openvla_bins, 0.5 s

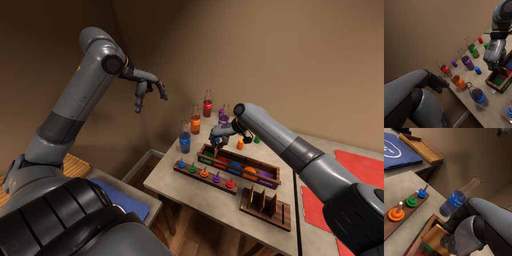R 113 82 673, -6 75 66, -92 -30 26, 0, tips 17 39 123, 24 53 125, 6 53 124, -14 43 56. L -145 -93 537, 0 77 64, -61 51 -61, 96, tips 17 13 122, 29 -106 123, 6 -107 125, -13 -40 67. Base. Head 38 40. Camera 602, 0 -77 -64

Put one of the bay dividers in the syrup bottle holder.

128 147 144 128 127 129 0 128 128 128 128 128 128 128 128 128 128 128 128 128 128 128 128 128 128 255 128 128 128 128 128 128 128 128 128 128 128 128 128 128 128 128 128
